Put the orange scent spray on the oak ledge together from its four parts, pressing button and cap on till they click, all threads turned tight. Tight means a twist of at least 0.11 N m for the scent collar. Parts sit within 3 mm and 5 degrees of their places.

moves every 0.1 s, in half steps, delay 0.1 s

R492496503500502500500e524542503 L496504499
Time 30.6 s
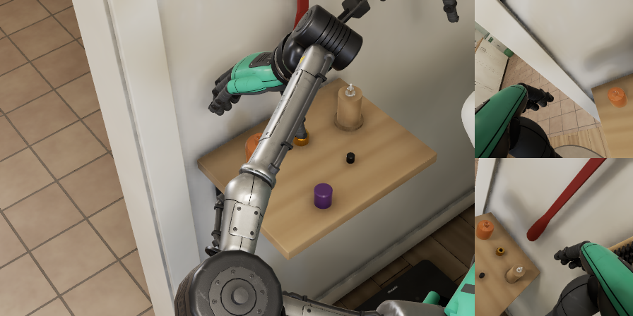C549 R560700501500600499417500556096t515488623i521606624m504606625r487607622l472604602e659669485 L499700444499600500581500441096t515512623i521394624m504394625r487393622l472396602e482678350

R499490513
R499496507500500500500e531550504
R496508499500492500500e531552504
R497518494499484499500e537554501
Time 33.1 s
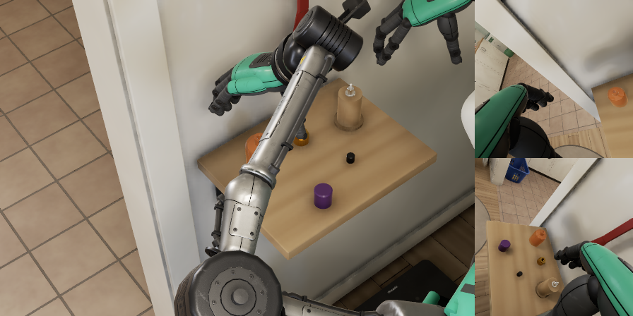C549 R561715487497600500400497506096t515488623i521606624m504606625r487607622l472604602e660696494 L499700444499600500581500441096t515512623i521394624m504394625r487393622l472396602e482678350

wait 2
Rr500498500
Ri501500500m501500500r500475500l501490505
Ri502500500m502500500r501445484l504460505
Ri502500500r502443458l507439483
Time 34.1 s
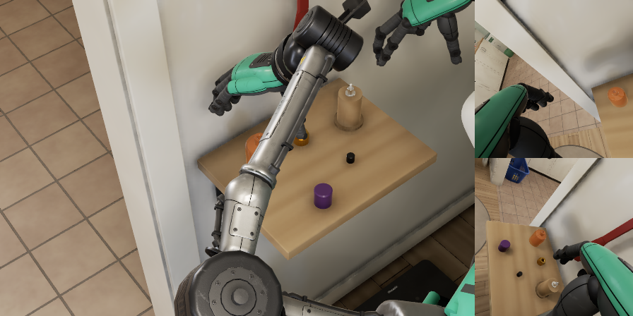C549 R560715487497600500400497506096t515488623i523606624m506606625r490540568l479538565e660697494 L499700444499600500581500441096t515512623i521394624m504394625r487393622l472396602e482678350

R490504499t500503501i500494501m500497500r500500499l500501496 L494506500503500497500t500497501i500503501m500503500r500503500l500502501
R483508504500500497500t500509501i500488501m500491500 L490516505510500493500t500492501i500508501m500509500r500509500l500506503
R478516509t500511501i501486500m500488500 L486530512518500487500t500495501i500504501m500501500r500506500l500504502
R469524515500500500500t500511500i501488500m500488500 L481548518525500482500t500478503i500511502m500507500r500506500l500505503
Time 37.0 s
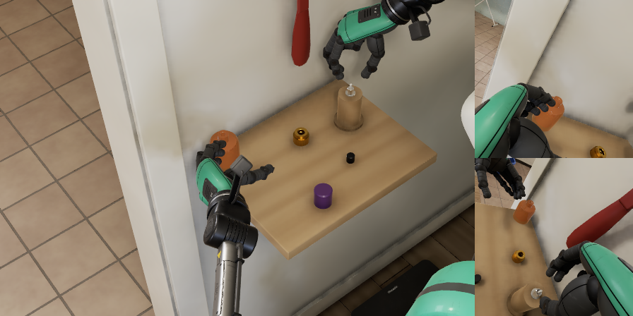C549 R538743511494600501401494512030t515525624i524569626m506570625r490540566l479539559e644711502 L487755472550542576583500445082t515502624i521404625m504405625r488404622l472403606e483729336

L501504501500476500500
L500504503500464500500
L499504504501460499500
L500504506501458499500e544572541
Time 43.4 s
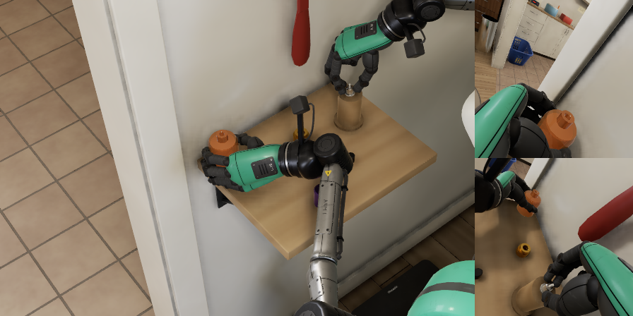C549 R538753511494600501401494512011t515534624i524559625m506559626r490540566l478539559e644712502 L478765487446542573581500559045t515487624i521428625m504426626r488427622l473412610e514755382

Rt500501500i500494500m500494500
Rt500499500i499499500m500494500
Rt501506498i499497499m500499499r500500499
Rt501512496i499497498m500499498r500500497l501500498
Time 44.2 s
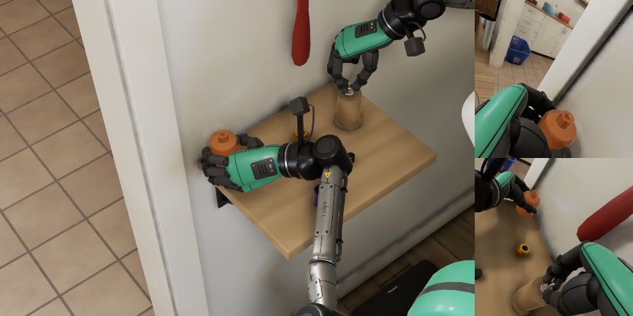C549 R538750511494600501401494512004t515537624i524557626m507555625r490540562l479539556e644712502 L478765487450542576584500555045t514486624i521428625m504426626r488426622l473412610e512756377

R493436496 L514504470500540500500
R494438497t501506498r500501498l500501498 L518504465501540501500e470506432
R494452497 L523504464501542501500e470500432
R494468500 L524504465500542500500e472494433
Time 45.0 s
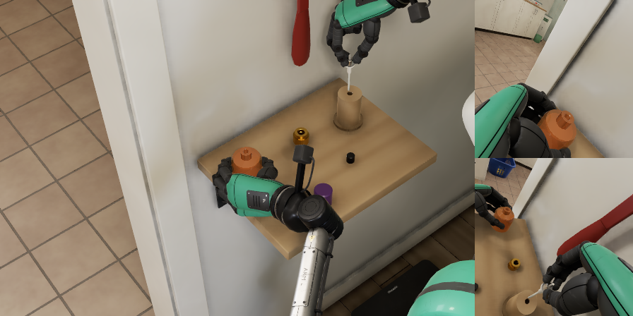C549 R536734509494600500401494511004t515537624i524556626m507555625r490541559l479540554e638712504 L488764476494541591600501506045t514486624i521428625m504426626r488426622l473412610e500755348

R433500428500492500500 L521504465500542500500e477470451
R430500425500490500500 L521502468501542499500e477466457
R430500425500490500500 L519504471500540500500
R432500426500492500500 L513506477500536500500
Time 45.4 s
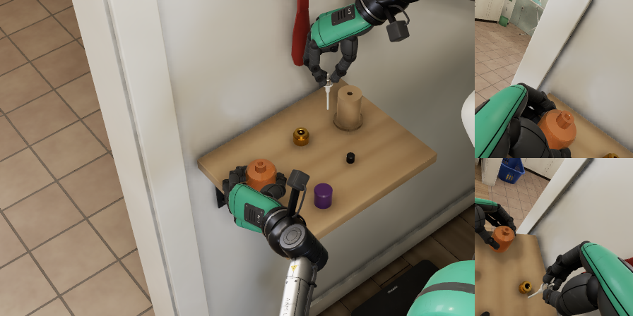C549 R524733495495600501400495504004t515537624i524556626m507555625r490541559l479540554e624716506 L495765469521541589597501477045t514486624i521428625m504426626r488426622l473412610e494748335

R432500426499492501500 L505506486500526500500
R430502425499492501500 L500510494500514500500
R430504425499490501500 L496510499
R430506425500490500500 L496512499
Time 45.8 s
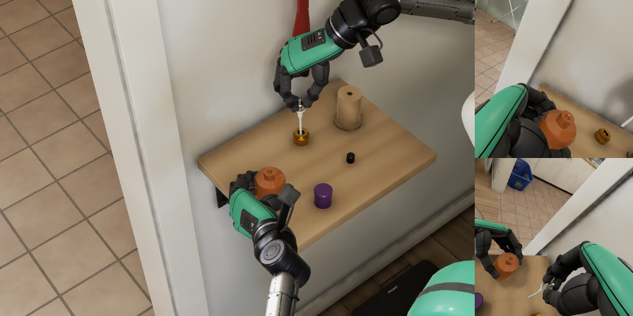C549 R510732478495600500400495497004t515537624i524556626m507555625r490541559l479540554e602720504 L498765466537541584591501459045t515486624i521428625m504426626r488426622l473412610e492742329

R439510436500492500500e469500493 L496512499
R453514451500494500500t501507498i498495499m499497499r499501499l500501499
R469512472499496501500t502508497i498495498
Rr500501498l500501499
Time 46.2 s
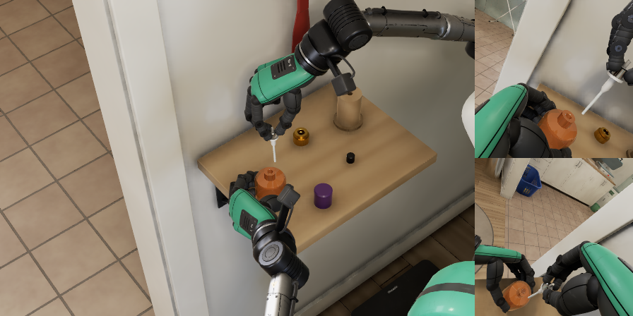C549 R501734466496600501400496492004t515537624i524557626m506554625r490542558l478541553e593720501 L498765466537541584591502459045t515486624i521428625m504426626r488426622l474412609e492743329

Ri499494498l500500499
Rt501508498l500500499
R494504500
R494504500499500501500
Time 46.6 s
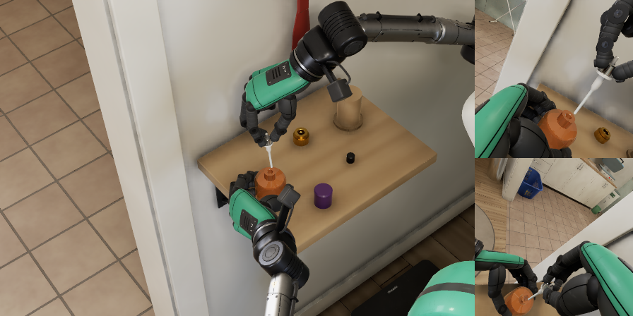C549 R499734465495600500401495491003t515537624i524557626m506554625r490542557l478541552e591720501 L498765466537541584591502459045t515486624i521428625m504426626r488426622l474412609e492742329

R497504500496500507500
R500506500495500512500
R499510501495500509500
R496514502 Lt501471494r500505499l498499500
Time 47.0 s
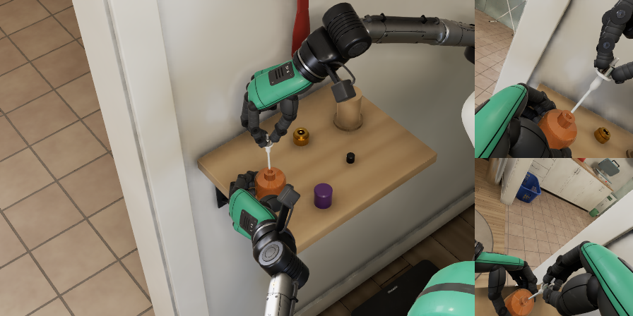C549 R500735465490600498401490491003t515537624i524557626m506554625r490542557l478541552e594722501 L498765466537541584591502459045t515486624i521428625m504426626r488426622l474412609e492742329

R494520500
R494526500
R494534500
R494540503
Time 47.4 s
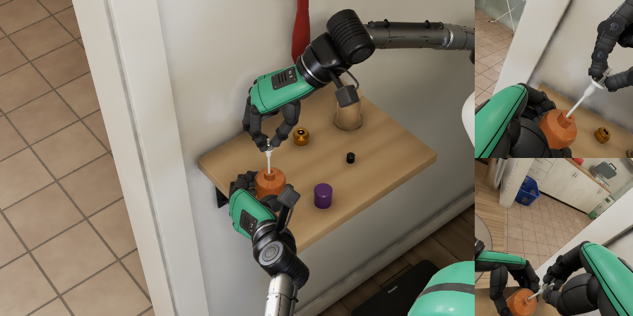C549 R500738464489599497401489491003t515537624i524557626m506554625r490542557l478541552e596724501 L498765466537541584591502459045t515486624i521428625m504426626r488426622l473412609e492742329

R494542503
R494540500
R494536500
R494530500
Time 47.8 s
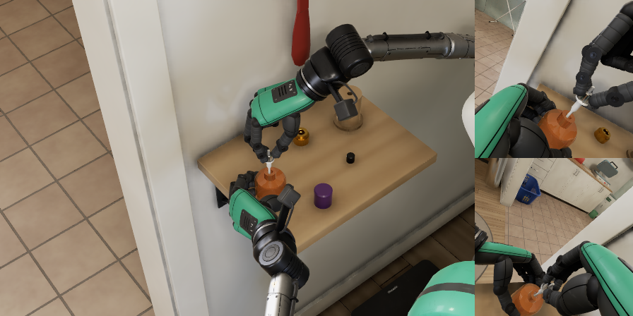C549 R500746465489599497401489491003t515537624i524557626m506554625r490542557l478541552e598728501 L498765466537541584591502459045t515486624i521428625m504426626r488426622l473412609e492742329

R494526500
R494524500
R494520500
R494516500
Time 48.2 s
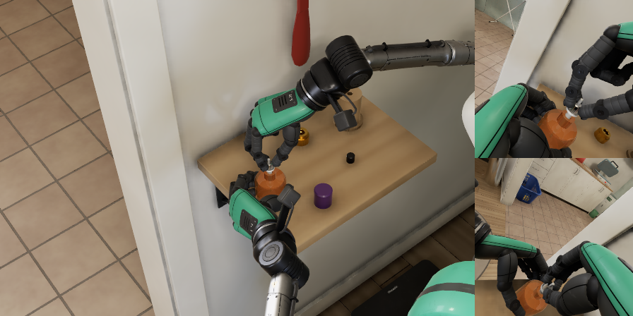C549 R500750465489599497401489491003t515537624i524557626m506554625r490542557l478541552e599729500 L498765466537541584591502459045t515486624i521428625m504426626r488426622l473412609e492742329

hold
hold
hold
hold
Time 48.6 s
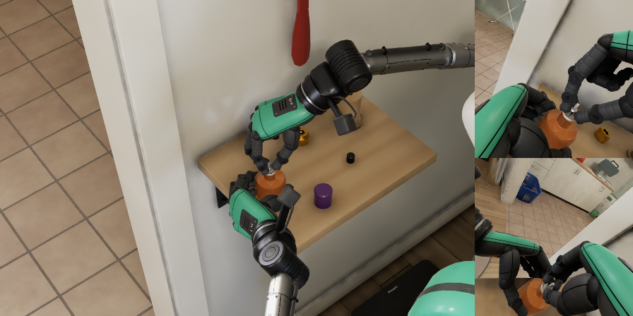C549 R500752465489599497401489491003t515537624i524557626m506554625r490542557l478541552e600730500 L498765466537541584591502459045t515486624i521428625m504426626r488426622l473412609e492742329

hold
R493504502
hold
R493502502 Ll497500500
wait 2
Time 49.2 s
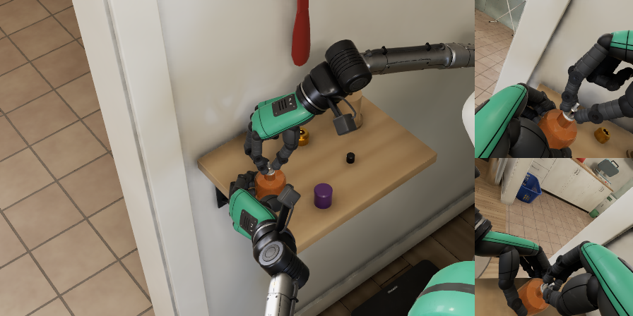C549 R500751465489599497401489491003t515537624i524556626m506554625r490542557l478541552e599730500 L498765466537541584591502459045t516486624i521428625m504426626r488426622l473412609e492742329

Rt500508497m500499499r499501499l500501499
Rt500506498i499495498r500501499l500500499 Lt500471494l497502501
Rt500502500i500498500m500499500r501500500l501500500
R493500502t501499500i500501500m500500501r500499501l500499501
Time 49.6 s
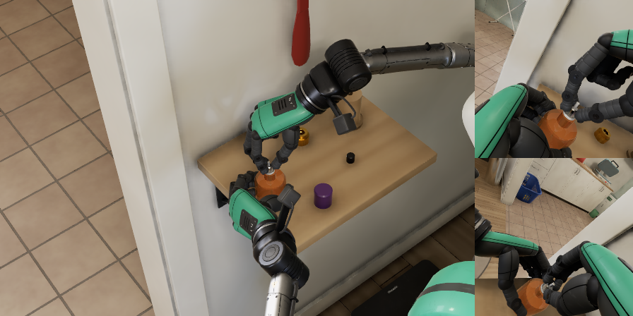C549 R500751465489599497401489491003t514537624i524556626m506554625r490543556l478542551e599730500 L498765466537541584591502459045t516486624i521428625m504426626r488426622l473412609e492742329

R494494500t501499500i500502500m500501500 Ll497499500
R496484502500502500500t501498500i500502500m500502500
R499476507499516499500t500498500i500503500m500503500
R502472515498530496500t500495500i500505500m500507500r500500501l501500501
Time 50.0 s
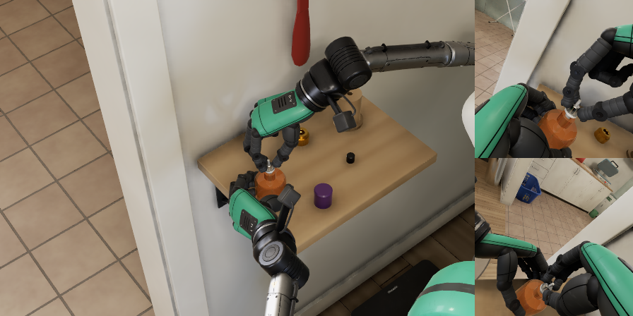C549 R500749465489599497401488493008t515535625i524559626m506556626r490542557l477541552e599728501 L498765466537541584591502459045t515486624i521428625m504426626r488426622l473412610e492742329

R513488533498538496500t500490500i499510500m500512500r500498503
R522508550500540494500t500486500i499514500m500516500r500498506l501498505
R529528560500542494500t500483500i500516500m500517500r500499505e576492518
R528532561500542494500t500482500i500516500m500517500r500500504l500500503e576492515
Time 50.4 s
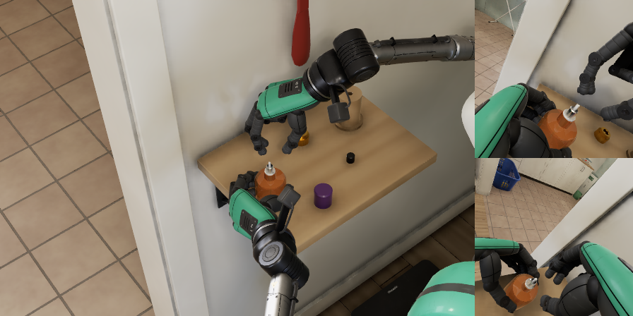C549 R503746471491600499402491515029t515525625i524569626m506568626r490540560l478540554e601727501 L498765466537541584591502459045t515486624i521428625m504426626r488426622l473411609e492743329

R527536560498542496500t500482500i500516500m500517500l500500503e573494513
R527538560500540494500t500483500i500516500m500517500r500500502
R526542557500540494500i500511499r500500502
R525542556500540494500l501500501
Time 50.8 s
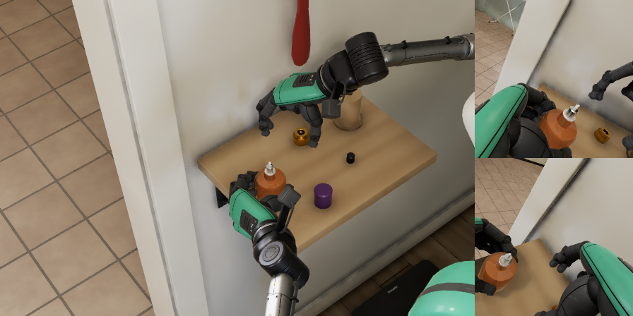C549 R510753483493600500410494543074t515502625i524591626m506591626r490540564l478539559e608728503 L498765466537541584591502459045t515486624i521428625m504426626r488426622l473411609e492743329

R522542550500542494500
R519538545500540494500
R513534533498534496500t500501500
R505528524500526497500
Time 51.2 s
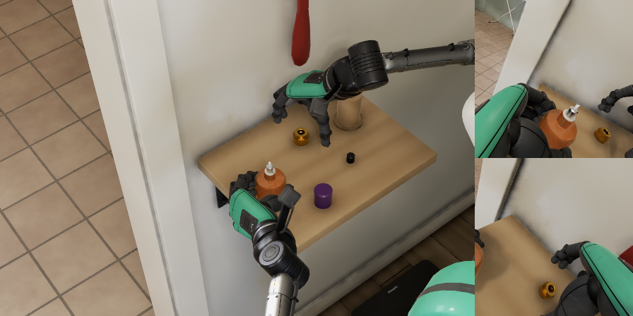C549 R515760493497600501425497566085t515497625i524596625m506596626r490540566l479539560e611729502 L498765466537541584591502459045t515486624i521428625m504426626r488426622l473411609e492742329

R499520510500516497500
hold
hold
hold
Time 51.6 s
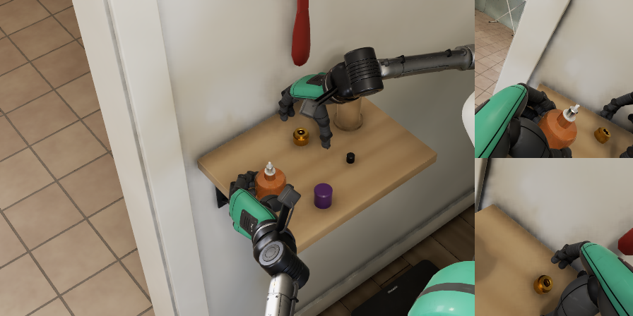C549 R517763496498600501434498575084t515498625i524596625m506596626r490540566l479539560e610731502 L498765466537541584591502459045t515486624i521428625m504426626r488426622l473411609e492742329

R493510505t500504500i500495500m500496500
R492518506
R490524507i500495500m500496500
R490524507t500503500i500495500m500495500
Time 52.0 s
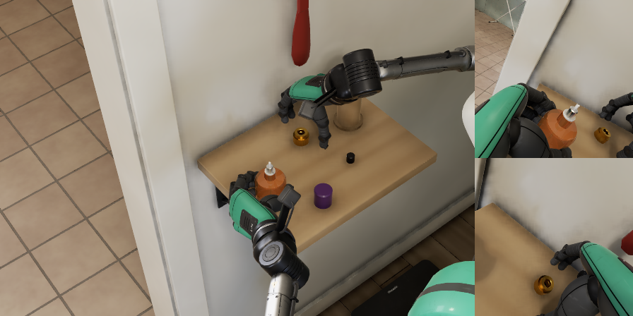C549 R517765497499600501434498575076t515501625i524592625m506593626r490540566l479539560e610731502 L498765466537541584591502459045t515486624i521428625m504426626r488426622l473411609e492742329

R489524509t500503500i500494500
R488524510t500503500i500495500m501495500 Lt499471494i500516497l496500500
R488520510t500503500i500495500m501495500
R490516507t500503500i500495500m500495500
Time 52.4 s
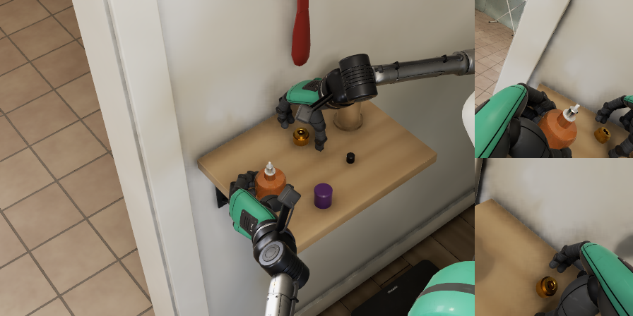C549 R515769499499600501434498575067t515504625i524585625m506587626r490540566l479539560e610732501 L498765466537541584591502459045t515486624i521428626m504426626r488426622l473411609e492742329

R492512506t500503500i500495500m500495500 Ll496502501
R492510503t500503500i500495500m500495500
Rt500503500i500495500m500495500
Rt500504500i500495500m500494500 Ll496500500
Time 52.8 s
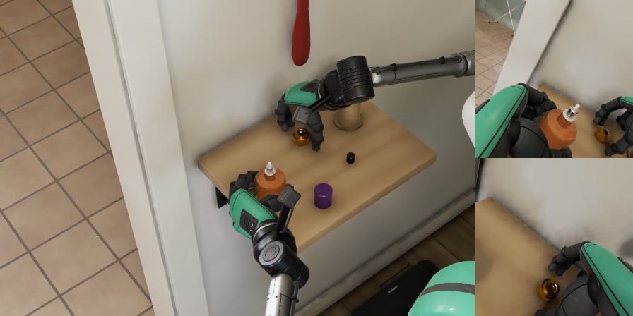C549 R514771499499600501434498575055t515508625i524578625m506580626r490540566l479539560e610733501 L498765466537541584591502459045t515487624i521428626m504426626r488426622l473412610e492742329

Ri500495500m500494500
Rt500504500i500495500m500494500
Rt500504500i500495500m500494500
Rt500505500i500495500m500494500
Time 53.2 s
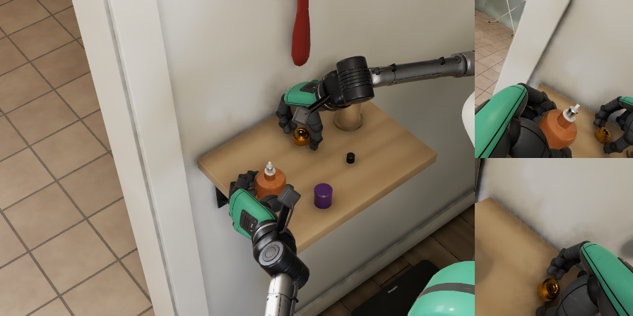C549 R514771499499600501434498575045t515512625i524572625m506573626r490540566l479539560e610733501 L498765466537541584591502459045t515487624i521428626m504426626r488426622l473412610e492742329

Rt500505500i500495500m500494500
Rt500505500i500495500m500494500
Rt500506500i500495500m500494500
Rt500506500i500495500m500494500
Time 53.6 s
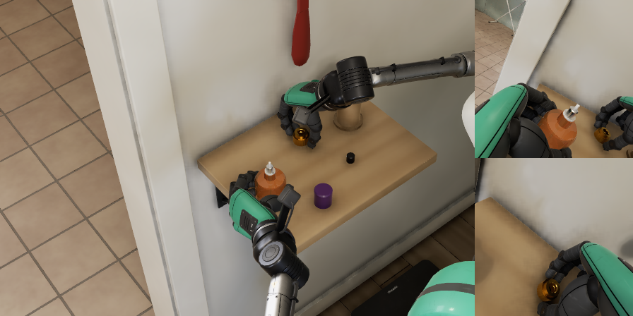C549 R514771499499600501434498575032t515518625i524566625m506565626r490540566l479539560e610733501 L498765466537541584591502459045t515487624i521428626m504426626r488426622l473412610e492742329

R496504502t500506500i500495500m500494500
Rt500502499i500495500m500498499
Rt500504499i500499500m500498499
Rt500510498i499498499m500496498r500500499l500500499
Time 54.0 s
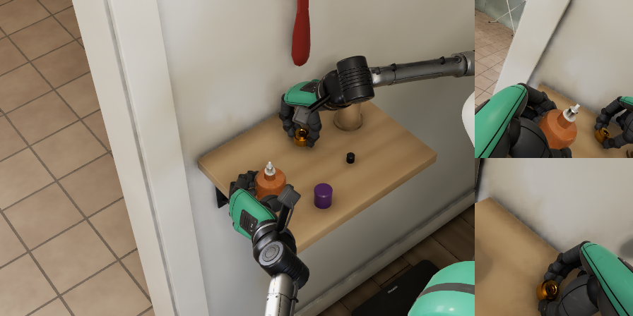C549 R514771499498600501434498575025t515521625i524561626m506561626r490540566l479539560e610733501 L498765466537541584591502459045t515487624i521428626m504426626r488426622l473412610e492742329

Rt501515497i499496498m500493497r500500497l500500497
R496506502t501517496i499493497m499491496
Rr500500497l501500497
Rr500500497
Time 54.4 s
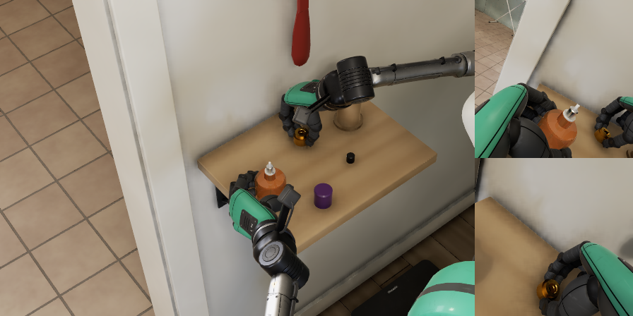C549 R515771500499600501434498575022t515524624i524561625m506561625r490540563l479539557e610733501 L498765466537541584591502459045t515487624i521428626m504426626r488426622l473412610e492742329

Rm500492497l501501498
Rr500500497l500501498
hold
R494502500500496500500r500501497l500500498
R496498499500490500500
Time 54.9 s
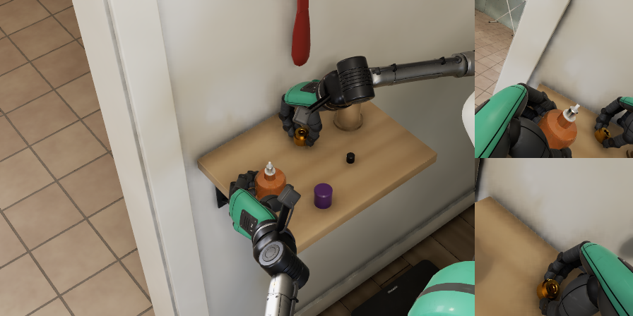C549 R515771500499600501434498575022t515524624i524561625m506561626r490540559l479540554e610733501 L498765466537541584591502459045t515486624i521428626m504426626r488426622l473412610e492742329

R498494496500480500500l500501498
R500492492500468500500
R499488486500462500500t502515497r499501499e564468513
R501484482500460500500e563464514
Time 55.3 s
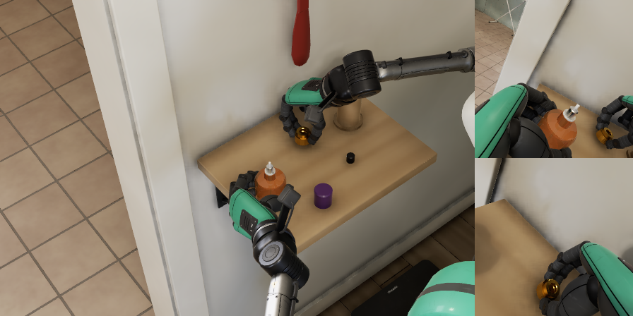C549 R515769498498600502422498563022t515524624i524561625m506561626r490541557l478541551e613732502 L498765466537541584591502459045t515486624i521428626m504426626r488426622l473412610e492742329

R499480477500460500500
R498484476500458500500r500501499l500501499
R492478476500458500500
R491480478499458499500
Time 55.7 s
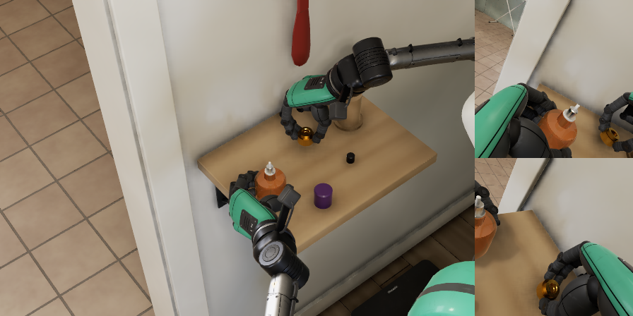C549 R516764494498600502408497539022t515523624i524561625m506560626r490542556l478542551e617728503 L498765466537541584591502459045t515486624i521428626m504426626r488426622l473412610e492743329

R489480479499460499500
R489482479497460500500
R486482477499460501500
R486482477500460500500
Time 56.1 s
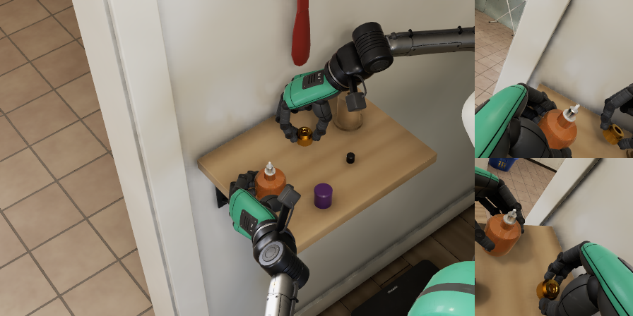C549 R515760489498600500401498511022t515523624i524561625m506560626r490542556l478542551e617726504 L498765466537541584591502459045t515486624i521428626m504426626r488426622l473412610e492743329

R485482478500460500500
R485482478499458499500
R482482478499458499500 Lt500471494i499516496l495499500
R482484478500460500500
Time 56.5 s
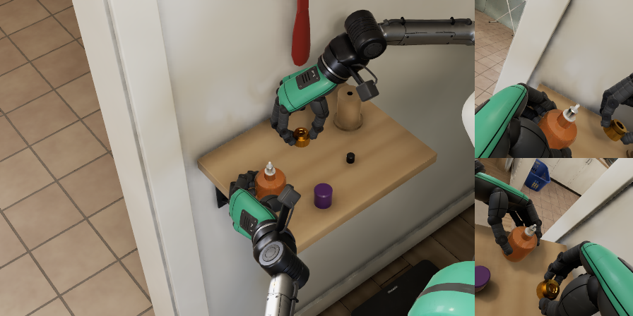C549 R513755484498600500402498482022t515523624i524561625m506560626r490542556l478542551e614725504 L498765466537541584591502459045t515486624i521428626m504426626r488426622l473412610e492743329

R482484478499460501500
R484484479499460499500
R482484478499458499500
R479482478500458500500
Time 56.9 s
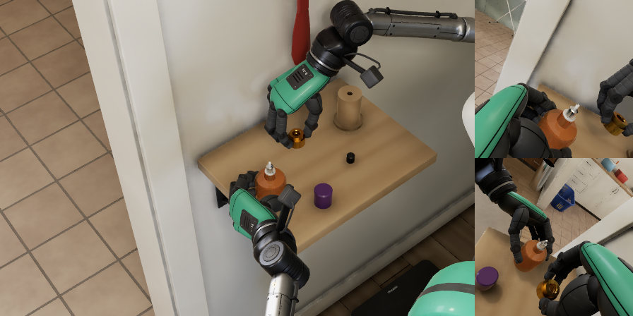C549 R510751480498600499410498456022t515523624i524561625m506560626r490542556l478542551e608724504 L498765466537541584591502459045t515486624i521428626m504426626r488426622l473411610e492743329

R479484478500460500500e496490502
R479484478500460500500
R479486478499460499500
R479488478499460499500
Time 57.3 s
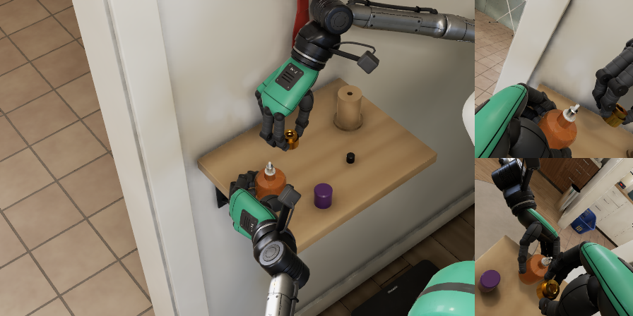C549 R507747475498600499427498432022t515523624i524561625m506560626r490542556l478542551e600723503 L498765466537541584591502459045t515486624i521428626m504426626r488426622l473411610e492742329

R478488480500460500500
R476488478500458500500
R476488478500458500500
R475490477500460500500
